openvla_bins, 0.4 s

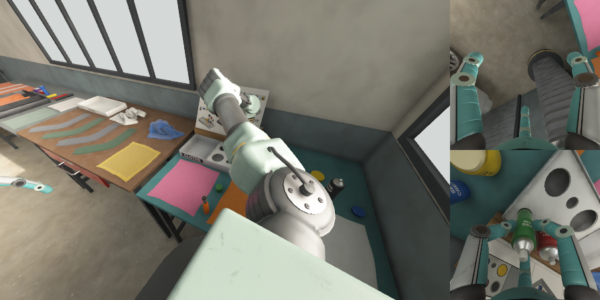R 113 -32 851, 0 74 67, -98 -13 14, 28, tips 0 -24 146, 19 10 146, -19 11 145. L -478 143 312, 0 74 67, 50 -58 64, 142, tips 0 82 147, 71 -41 147, -71 -41 147. Base. Head -60 42. Camera 665, 0 -74 -67

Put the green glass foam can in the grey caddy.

128 132 131 128 128 128 24 128 128 128 128 128 128 128 128 128 128 128 128 128 128 128 255 128 128 128 128 128 128 128 128 128 128 128 128 128 128
